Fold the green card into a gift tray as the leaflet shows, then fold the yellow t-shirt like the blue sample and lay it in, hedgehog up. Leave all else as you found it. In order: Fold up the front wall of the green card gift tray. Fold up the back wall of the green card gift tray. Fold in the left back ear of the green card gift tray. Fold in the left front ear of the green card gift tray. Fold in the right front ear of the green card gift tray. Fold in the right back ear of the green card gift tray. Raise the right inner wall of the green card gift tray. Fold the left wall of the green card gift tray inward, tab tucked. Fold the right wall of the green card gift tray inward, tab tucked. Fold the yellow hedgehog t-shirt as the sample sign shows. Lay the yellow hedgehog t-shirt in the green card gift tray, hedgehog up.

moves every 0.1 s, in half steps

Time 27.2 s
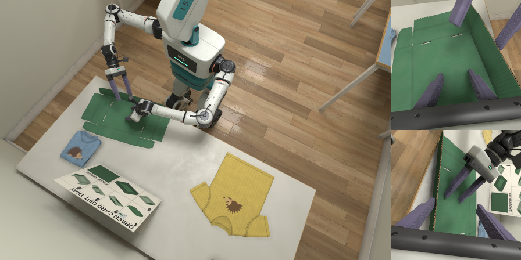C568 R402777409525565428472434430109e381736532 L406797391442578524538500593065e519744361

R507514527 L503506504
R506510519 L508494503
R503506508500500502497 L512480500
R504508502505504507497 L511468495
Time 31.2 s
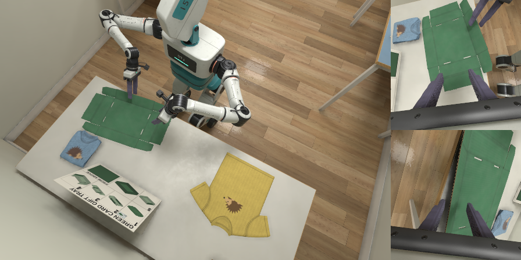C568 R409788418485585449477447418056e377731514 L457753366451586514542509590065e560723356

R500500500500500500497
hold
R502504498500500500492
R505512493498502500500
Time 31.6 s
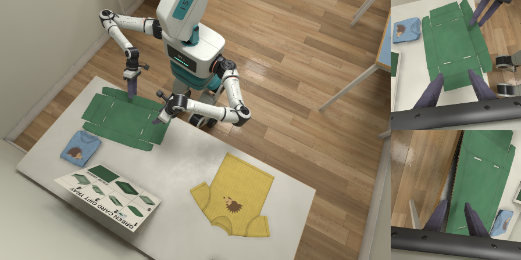C568 R410788418485585449477447418045e377731514 L457753366451586514542509590065e560723356

R507516489496504500496
R507516489496504501500
R507516489496504501495
R507516489496504501500
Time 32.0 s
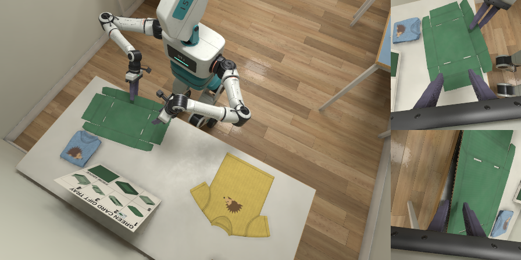C568 R411792415483583447475444421036e376733510 L457753366451586514542509590065e560723356

R505514489496502501482
R499510490500500500500
R495508489504500499482
R496506487504500499500
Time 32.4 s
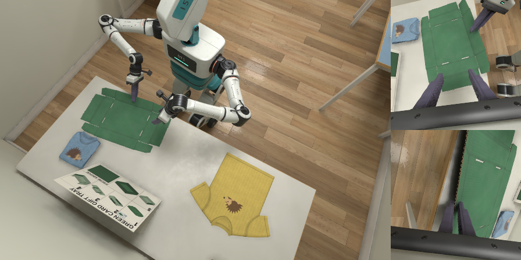C568 R411793412482582446474443422005e376734507 L457753366451586514542509590065e560723356

R500516498508500497500
hold
R502522502
hold
hold
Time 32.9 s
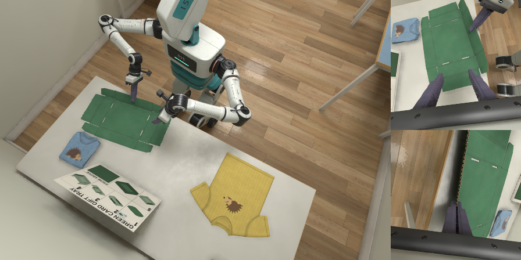C568 R411792411482582446474443422002e376734506 L457753366451586514542509590065e560723356

hold
R503510506508500497500
R505500511513500496500
R504498513521500493500
R503496510525500491500
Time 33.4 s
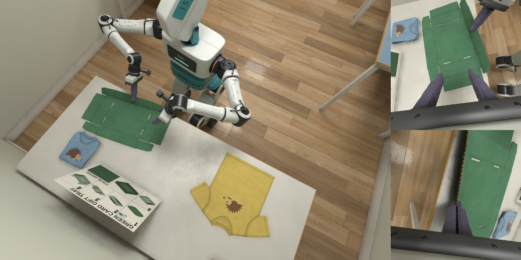C568 R411792413484586452472450418002e376732504 L457753366451586514542509590065e560723356

R503498510530500490500
R503498510533500490500
R503498508536500488500e509474447
R501498506536500488500
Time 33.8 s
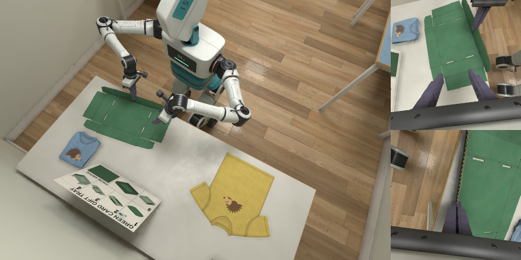C568 R412791415492596474469473409002e377728495 L457753366451586514542509590065e560723356

R501500504538500489500
R502500500536500488500
R500500498536500488500
R499502496536500488500
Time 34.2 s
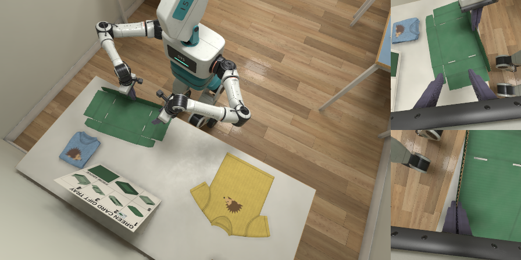C568 R412791415501600501468501405002e380726482 L457753366451586514542509590065e559723356

R499504496536500488500
R499504496535500490500
R497504494535500490500
R497504492535500490500e539500428
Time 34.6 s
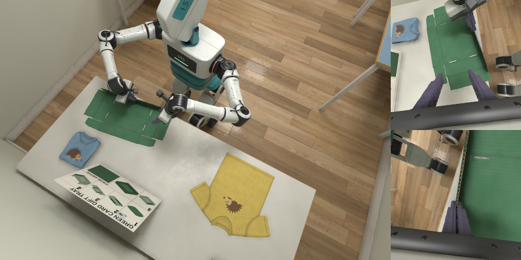C568 R412791414509596527470529409002e385727468 L457753366451586514542509590065e559723356

R497506492533500490500e545492427
R495506491533500490500e551496430
R495506491532500490500e555506430
R497508494529500492500e559512433
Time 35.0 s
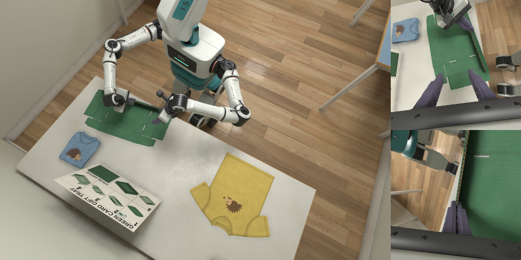C568 R411792412517584551474554420002e396727452 L457753366451586514542509590065e559723356

R499506496523500493500e560498443
R500506498519500494500e560490453
R498504498512500498500e560484457
R497502496
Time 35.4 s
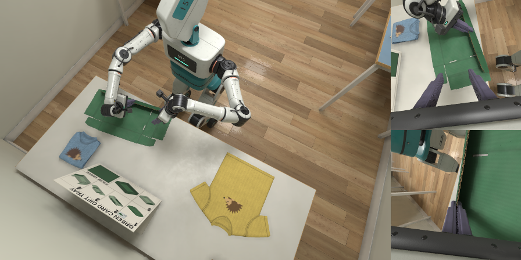C568 R411793411522574563476567429002e410726441 L457753366451586514542509590065e560723356

hold
hold
hold
R500500504489500505500
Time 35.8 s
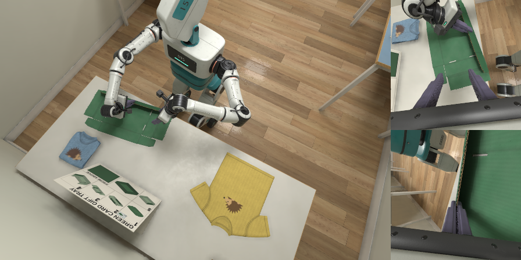C568 R411793411521575563476566429002e411725440 L457753366451586514542509590065e560723356

R501498508477500509500
R501496510468500512500e447426568
R503496510468500512500e448442574
R503496510468500510500e450458576
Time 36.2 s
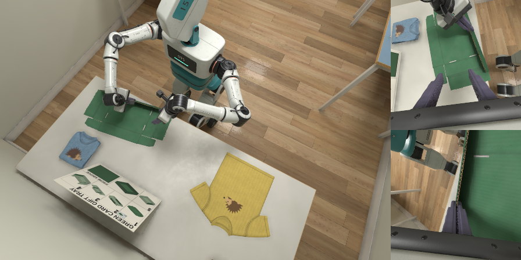C568 R411792412514588544472547416002e400710454 L457753366451586514542509590065e560723356

R503492510468500510500e454468577
R503482508467500510500e460472580
R503470508467500510500e470468581
R505456509468500510500
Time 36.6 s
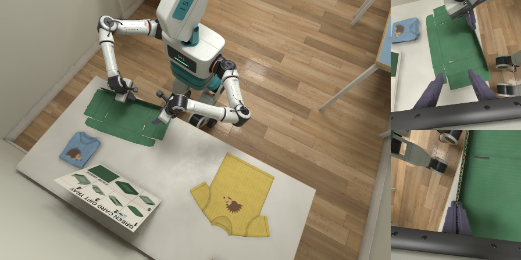C568 R412788414506598520469521407002e392703472 L457753366451586514542509590065e560723356

R505444509471500508500
R503442506477500507500
R501446504483500504500
R500468502492500501500
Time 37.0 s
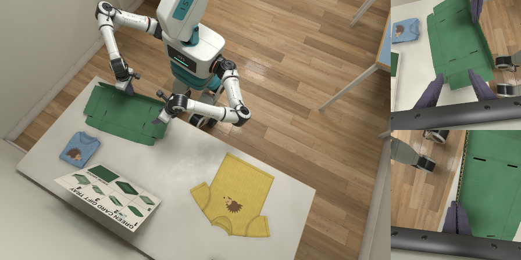C568 R412776416500600501469501405002e390696486 L457753366451586514542509590065e559723356

R500490502
hold
hold
R500502504487500504500
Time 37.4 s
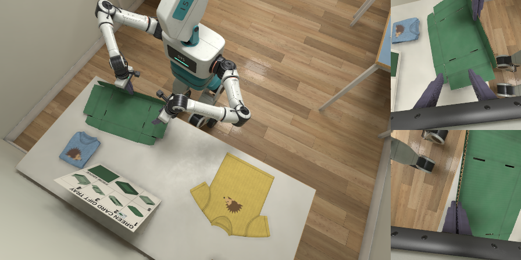C568 R412775416500600499469499405002e390696487 L457753366451586514542509590065e559723356

R501502506473500509500
R503502508468500510500e490496567
R503502508468500510500e494498564
R503502508468500510500
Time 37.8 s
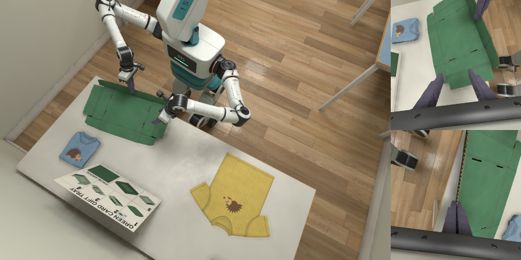C568 R413775417491596475470473408002e388695500 L457753366451586514542509590065e559723356

R503500508471500508500
R503498504483500504500
hold
R500500500500500500500
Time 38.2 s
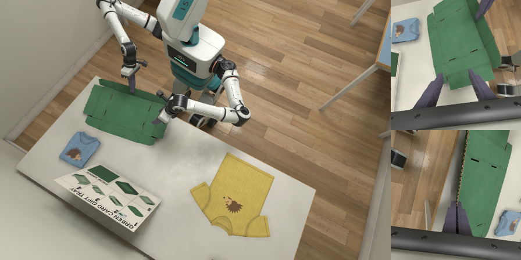C568 R413775418488593465471463412002e387697507 L457753366451586514542509590065e560723356

hold
hold
R500482500 L523498477500500500494
R500464500 L548496454500500500488
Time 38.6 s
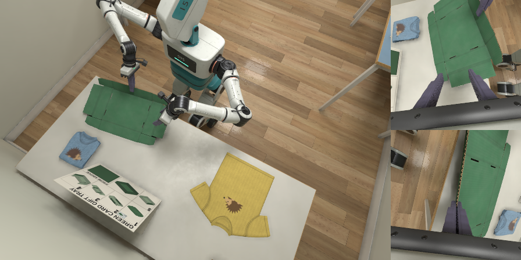C568 R413773419489593465471463412002e387697508 L460753362451586514542509590065e561723356

R502456500 L559496445
R500456500 L557496447500500498482e543502509
R498458500 L555494446
R500458500e511484507 L557494447498500500493
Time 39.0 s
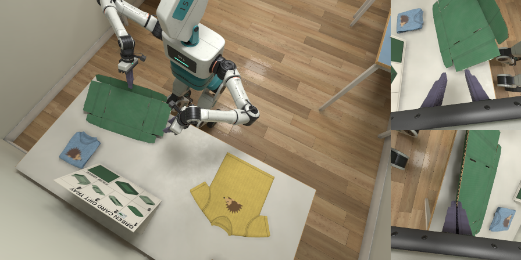C568 R413763419489593465471463412002e388695510 L473752351451586514542508590041e571725358

R500456500 L557496447
R500456498 L557496447500500500494
R500458498 L555498446
R500460500 L551498450
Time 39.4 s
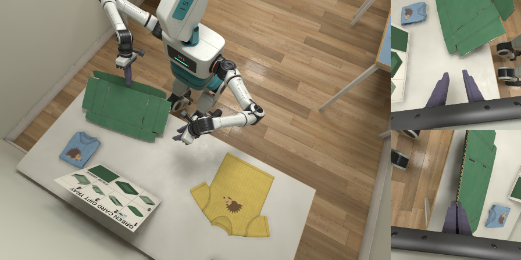C568 R413754418489593465471463412002e390692511 L485751339451586514542509590035e577727360

R500474500 L532498470
L511498491
hold
hold
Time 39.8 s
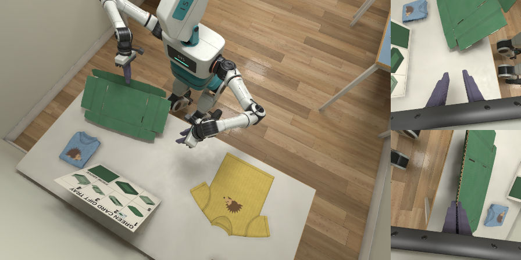C568 R413752418489593465471463412002e391692511 L488751336451586514542509590035e579727360

R500498500
R500490500e502488502 L500492500e500486500
R500476500e502472502 L500476500e500472500
R500460500e502460502 L500458500e498460500
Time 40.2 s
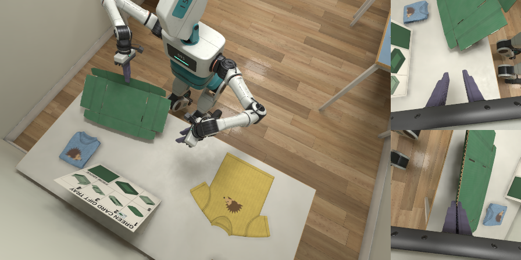C568 R413748418489593465471463412002e391689511 L488747336451586514542509590035e579724360

R500450500e502458502 L500450500e496456500
R500452500e502460500 L500452500e496458500
R500458500e500462500 L500458500e498460500
R500462500e500462502 L500462500e500462500
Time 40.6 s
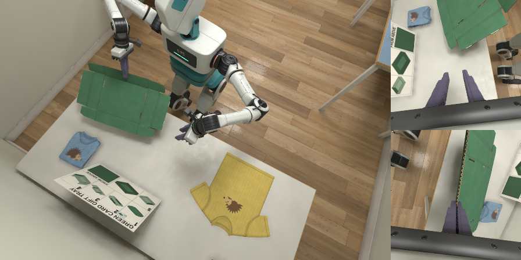C568 R413738418489593465471463412002e392680511 L488737336451586514542509590035e578715360

R500462500e500462502 L500462500e500462500
R500466500e500462502 L500466500e502464500
R500476500e498466500 L500478500e504468500
hold
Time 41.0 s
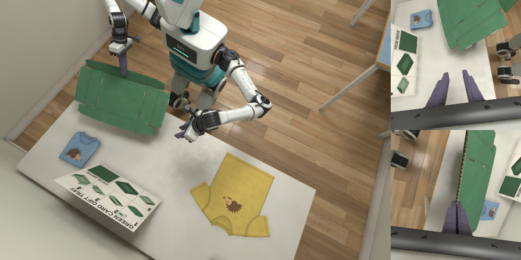C568 R413731418488593465471463412002e391672511 L488731336451586514542509590035e579707360

L500500500
hold
hold
hold
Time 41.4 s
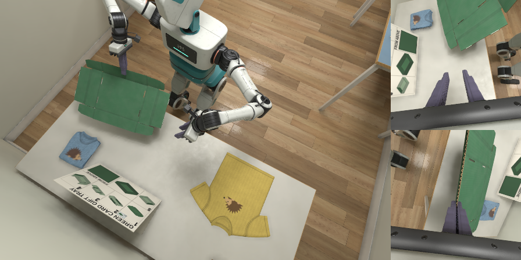C568 R413732419489593465471463412002e391671511 L488731336451586514542509590035e579707360

R500498498500516500500
R502500496502530500500
R503500494502534500500
R503498494502534498500
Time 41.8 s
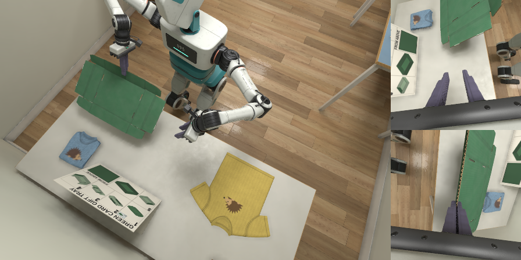C568 R413732418482593470452464420002e394667507 L488731336451586514542509590035e579707360

R501498494502536498500
R501500494502536498500
R501500492500534498500e508492467
R499500490500534498500
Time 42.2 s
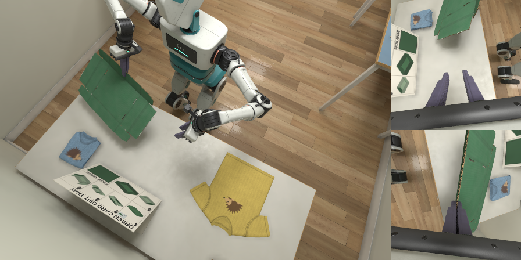C568 R414732416476594477432467435002e398663500 L488731336451586514542509590035e579707360

R497500490502534496500
R499500490502536496500
R500500488500536498500
R498500488500534498500
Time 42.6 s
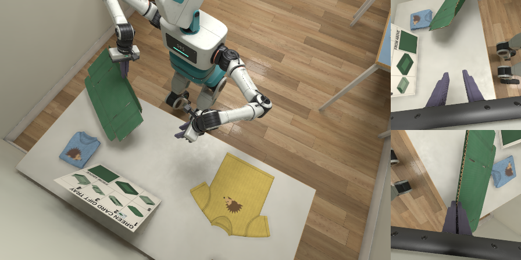C568 R413732414473595486416470456002e401660493 L488731336451586514542509590035e579706360

R498500488500534498500
R498500488500534498500
R498500486500534498500e522490469
R496502485500536496500e522492469
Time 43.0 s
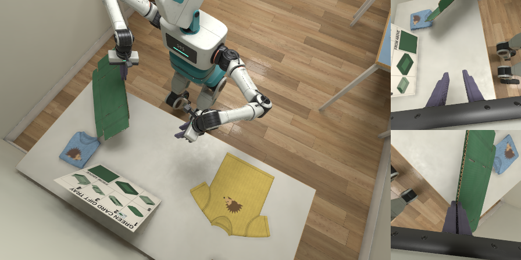C568 R413732411473596494406472480002e406659486 L488731336451586514542509590035e579706360

R496500485500536496500
R496500485498534498500
R496500485498534498500
R496500485498536498500
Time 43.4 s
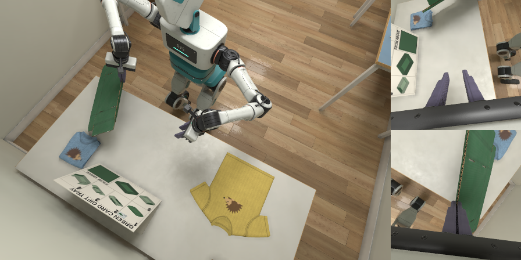C568 R412732408475597501403475506002e409658480 L488731336451586514542509590035e579707360

R496500483498536498500
R496500483500534498500
R496500485498534498500
R496500485498534498500
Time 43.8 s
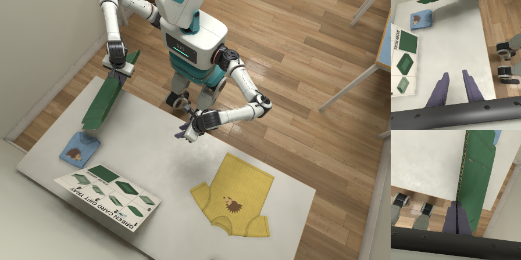C568 R411733404479598507408478533002e411659474 L488731336451586514542509590035e579706360

R496500485498536498500e497516473
R498500484498536498500
R496502483498534498500
R498500484498534498500
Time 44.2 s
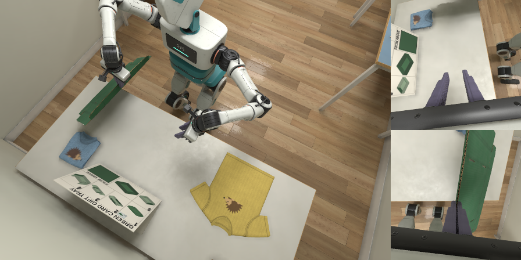C568 R410733401484598511420480556002e412662468 L488731336451586514542509590035e579706360

R498500486496536498500
R496500485496536498500
R496502485498534498500
R498502484498534498500
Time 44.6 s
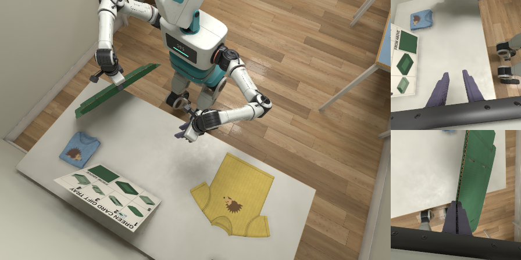C568 R410733397490599513438483577002e413664464 L488731336451586514542509590035e579706360

R500500486496534500500e494516485
R500500486496536500500
R498500486496536500500
R500500486498534500500
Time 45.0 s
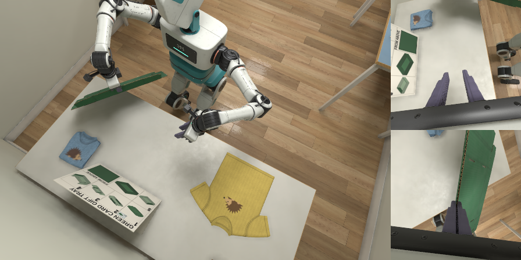C568 R409733394494599513461486591002e412667461 L488731336451586514542509590035e579707360

R501500488498534500500
R501500488496536500500
R503500488496536500500
R503500488496534500500e491512495
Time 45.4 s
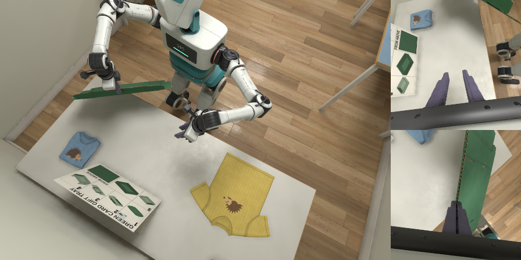C568 R410733391498599511487489599002e413668459 L488731336451586514542509590035e579707360

R503502488496534500500
R503502490498536500500
R505500491498536500500
R507500489496534501500
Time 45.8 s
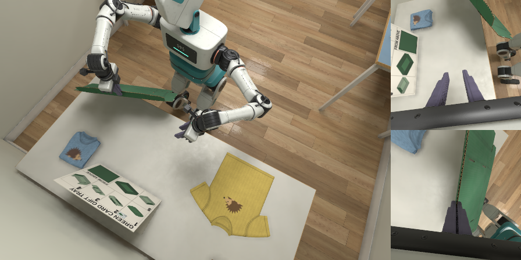C568 R411733389501600509515491599002e412669458 L488731336451586514542509590035e579707360

R507500491496534501500e494504501
R507500491498536500500
R507500493498536500500
R509500493498532502500
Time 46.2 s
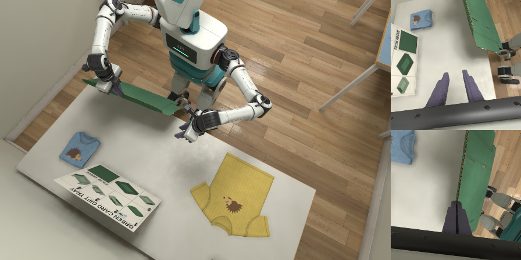C568 R413734387502600506541494591002e412670458 L488731336451586514542509590035e579707360

R506500497498520502500
hold
hold
hold
R501520480498500500500
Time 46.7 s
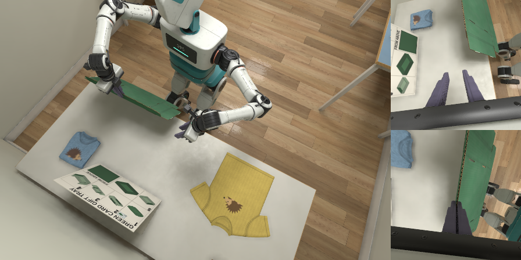C568 R413734387502600505546495589002e413669459 L488731336451586514542509590035e579707360

R501542462496500501500e500530470
R502552454e498542466
R500548454496500503500e502538466
R501550458
